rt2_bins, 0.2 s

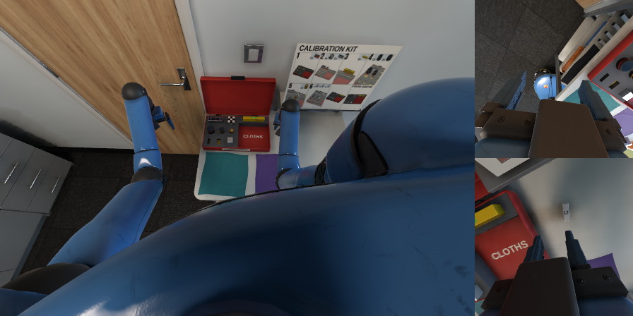R 484 -442 95, 17 -13 -98, -60 -80 0, 40. L 632 147 206, 0 0 -100, 0 -100 0, 94. Base. Head -22 66. Camera 85 -22 864, 38 -15 -91, -37 -93 0

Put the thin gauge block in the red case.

0 131 106 116 127 126 124 147 128 128 128 128 128 128 0 128 128 128 128 128
